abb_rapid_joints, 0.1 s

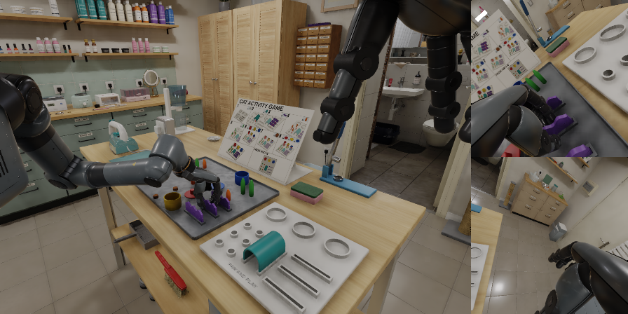R joints 89 67 -54 84 -103 85 -144, 649 -169 1264, 0 -1 -100, 100 0 0, 96, tips 17 -13 122, 29 106 123, 6 107 125, -18 107 121. L joints -8 35 -16 127 -1 -86 62, 486 315 897, 0 -1 -100, -83 -56 0, 21, tips 17 -28 124, 25 -66 125, 6 -65 125, -13 -40 67. Torso joints 700. Camera 493 -353 1319, 11 92 -38, 99 -12 -1
T_ROB_R: MoveAbsJ [89.4,67.3,-54.2,83.8,-102.5,84.7,-144.1], vmax, fine, tool0;
T_ROB_R: g_MoveTo 96.0;
T_ROB_R: Set_thumb [16.9,-12.7,121.9];
T_ROB_R: Set_index [29.1,106.0,123.5];
T_ROB_R: Set_middle [5.6,107.0,124.6];
T_ROB_R: Set_ring [-18.0,106.8,121.1];
T_ROB_L: MoveAbsJ [-8.3,35.3,-16.4,127.1,-1.2,-86.3,62.0], vmax, fine, tool0;
T_ROB_L: g_MoveTo 20.7;
T_ROB_L: Set_thumb [16.7,-28.3,123.6];
T_ROB_L: Set_index [25.2,-65.7,124.9];
T_ROB_L: Set_middle [5.6,-65.2,124.6];
T_ROB_L: Set_ring [-13.1,-40.3,66.6];
Set_torso [700.4];

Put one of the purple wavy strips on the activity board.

T_ROB_L: g_MoveTo 12.1;
T_ROB_L: Set_thumb [16.8,-33.3,123.6];
T_ROB_L: Set_index [24.2,-59.7,124.9];
T_ROB_L: Set_middle [5.6,-60.2,124.6];
T_ROB_L: Set_ring [-13.1,-40.3,66.7];
